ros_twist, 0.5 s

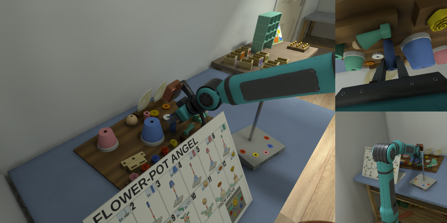R 781 130 71, 66 12 -74, -18 98 0, 25. Base. Camera 309 607 586, 59 -56 -58, -68 -73 1

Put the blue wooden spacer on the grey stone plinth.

twist: {linear: {x: -0.019, y: -0.012, z: 0.071}, angular: {x: 0.00, y: -0.01, z: -0.08}}
gripper: {position: 0.020}
cmd_vel: {linear: {x: 0.000, y: 0.000}, angular: {z: 0.000}}
